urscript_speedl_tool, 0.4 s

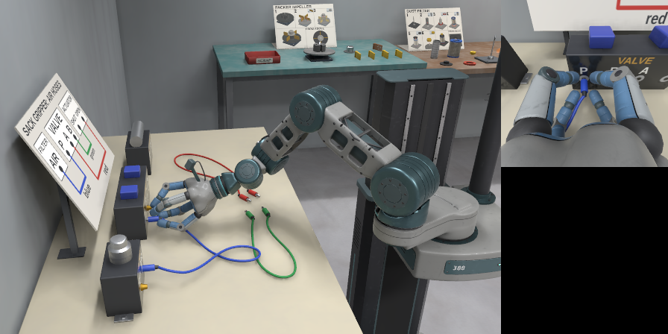R -245 686 1092, -92 37 -15, 15 66 74, 32, tips 0 -25 158, 26 0 157, 0 26 158, -26 0 156. Base. Camera 747, 0 45 89, 100 0 0

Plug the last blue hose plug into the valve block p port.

speedl(in_tool([-0.011, 0.012, -0.007, -0.02, 0.00, -0.03]), a=5)
rq_move(223)
set_thumb([0.000, 0.014, -0.001])
set_index([-0.010, 0.000, 0.000])
set_middle([0.000, -0.013, -0.001])
set_ring([0.020, 0.000, 0.002])
set_base([0.000, 0.000, 0.000])
